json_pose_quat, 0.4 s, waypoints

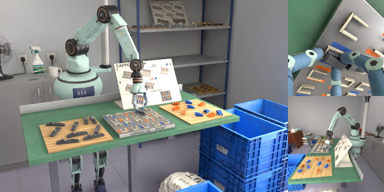R 495 221 42, 21 -6 -97, 98 6 21, 27, tips 0 -32 146, 14 9 146, -14 8 146. Base. Camera 1956 -429 603, -87 41 -29, 43 90 -1
{"arm": {"position": [0.495, 0.221, 0.042], "rotation": [0.100, 0.684, 0.721, 0.051], "gripper": 0.027, "thumb": [0.000, -0.032, 0.146], "index": [0.014, 0.009, 0.146], "middle": [-0.014, 0.008, 0.146]}, "base": [0.000, 0.000, 0.000]}

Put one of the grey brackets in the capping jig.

{"arm": {"position": [0.494, 0.221, 0.035], "rotation": [0.094, 0.686, 0.719, 0.049], "gripper": 0.012, "thumb": [0.000, -0.031, 0.146], "index": [0.011, 0.003, 0.148], "middle": [-0.012, 0.007, 0.148]}}
